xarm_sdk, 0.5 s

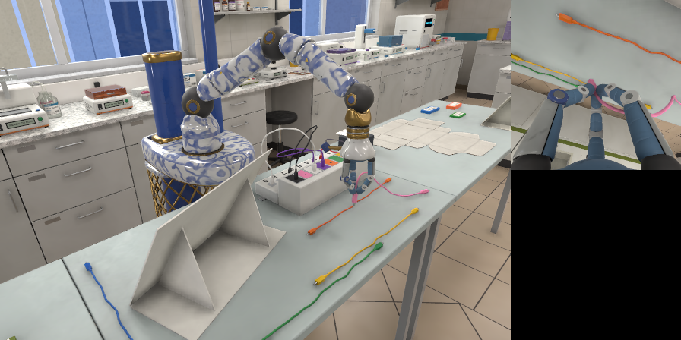R 618 154 135, 12 -8 -99, 19 98 -6, 3, tips 0 -11 146, 7 5 147, -7 5 147. Base. Camera 1070 -587 593, -70 58 -42, 65 76 -4
arm.set_servo_cartesian([617.6, 153.6, 135.2, -176.7, 7.4, 169.7])
arm.set_gripper_position(16)
arm.move_thumb(0.0, -10.9, 146.5)
arm.move_index(7.4, 4.7, 146.6)
arm.move_middle(-6.8, 4.7, 146.8)
base.move(0.0, 0.0, 0.0)

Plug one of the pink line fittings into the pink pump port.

arm.set_servo_cartesian([522.8, 173.5, 221.3, -188.8, 3.1, 156.4])
arm.set_gripper_position(0)
arm.move_thumb(0.0, -6.4, 144.1)
arm.move_index(4.3, 2.5, 144.4)
arm.move_middle(-3.1, -0.1, 144.1)
base.move(0.0, 0.2, 0.0)
